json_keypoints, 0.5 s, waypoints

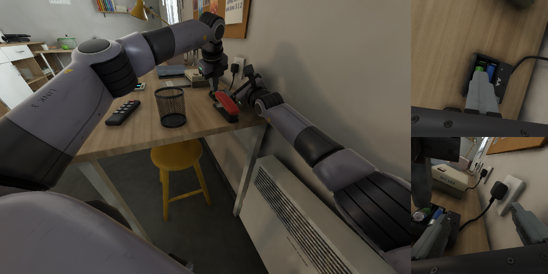R 707 170 817, 76 65 2, 50 -61 61, 93. L 671 256 802, 44 11 -89, 76 -58 30, 0. Camera 136 37 977, 72 35 -60, 43 -90 0
{"right": {"points": [615.6, 92.2, 814.6, 678.5, 204.5, 782.4, 735.3, 135.6, 851.8]}, "left": {"points": [618.5, 243.1, 909.1, 678.3, 250.0, 804.8, 663.2, 261.6, 798.8]}}

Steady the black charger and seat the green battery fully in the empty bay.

{"right": {"points": [615.8, 92.6, 809.1, 678.4, 204.6, 774.3, 736.1, 136.2, 845.0]}, "left": {"points": [619.4, 237.5, 899.9, 679.2, 244.3, 795.5, 663.7, 256.1, 789.4]}}
